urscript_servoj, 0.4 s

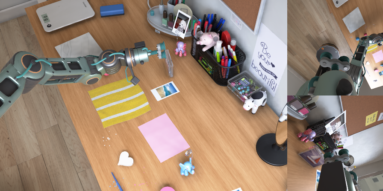R joints 76 -12 -47 48 51 -10 -11, 733 -504 856, 49 -87 6, -13 -1 99, 40. L joints 144 -15 39 67 42 -72 -1, 556 -31 1124, 0 0 -100, 0 -100 0, 40. Torso joints 605. Camera -65 -769 1707, 55 25 -79, 33 -94 -7
servoj([1.3311, -0.2054, -0.8234, 0.8410, 0.8983, -0.1787, -0.1926]) # right
rq_move(0) # right
servoj([2.5192, -0.2598, 0.6758, 1.1635, 0.7288, -1.2628, -0.0124]) # left
rq_move(0) # left
set_torso([0.605])

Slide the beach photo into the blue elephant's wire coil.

servoj([1.3427, -0.2248, -0.8137, 0.8718, 0.9080, -0.1772, -0.1866]) # right
servoj([2.5196, -0.2585, 0.6766, 1.1653, 0.7290, -1.2615, -0.0123]) # left
